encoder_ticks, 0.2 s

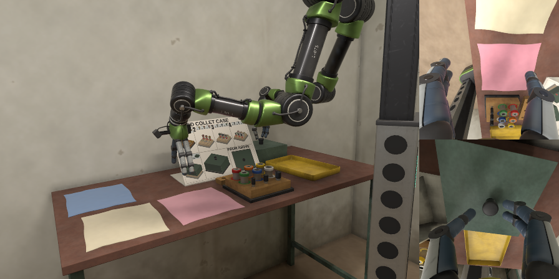R joints 20 18 76 40 -98 86, 561 -318 136, 0 0 -100, -20 -98 0, 47, tips 0 -33 146, 12 32 147, -12 31 147. L joints 43 11 95 38 -93 111, 467 491 193, 0 0 -100, 85 -53 0, 126, tips 0 75 145, 12 -74 147, -12 -74 147. Torso joints 832. Base. Camera -179 1237 474, 56 -80 -20, -82 -57 -4
2273,2248,2911,2506,934,3026,47,0,-33,146,12,32,147,-12,31,147,2542,2170,3127,2485,994,3310,126,0,75,145,12,-74,147,-12,-74,147,832,0,0,2048

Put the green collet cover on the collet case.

2272,2251,2870,2501,966,3001,47,0,-33,146,12,32,147,-12,31,147,2543,2169,3127,2485,994,3310,126,0,75,145,12,-74,147,-12,-74,147,832,0,0,2048
